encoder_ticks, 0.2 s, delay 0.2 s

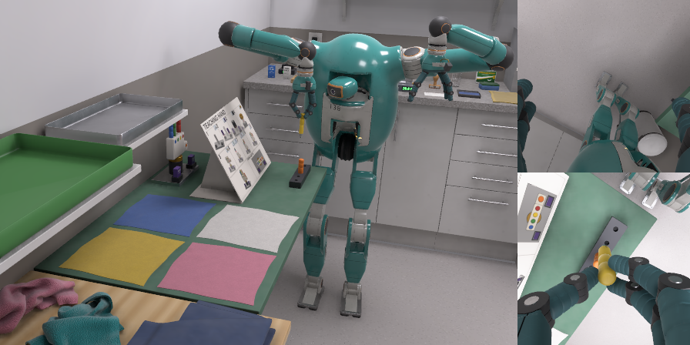R joints 105 71 -78 140 -78 81 148, 298 -153 237, 2 0 -100, -54 84 -1, 6, tips 0 -12 145, 12 12 147, -12 10 146. L joints 79 88 -34 123 -66 109 0, 340 296 353, 0 0 -100, 50 -87 0, 126, tips 0 75 145, 12 -74 147, -12 -74 147. Torso joints 470. Base. Camera 2300 161 776, -91 -22 -36, -24 97 3
3244,2851,1155,3638,1158,2969,3737,6,0,-12,145,12,12,147,-12,10,146,2949,3049,1660,3443,1298,3289,2051,126,0,75,145,12,-74,147,-12,-74,147,470,0,0,2048

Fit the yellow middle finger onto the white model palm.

3296,2963,1216,3545,1286,3060,3635,0,0,0,140,12,1,143,-12,2,143,2950,3049,1660,3443,1298,3289,2051,126,0,75,145,12,-74,147,-12,-74,147,470,0,0,2048
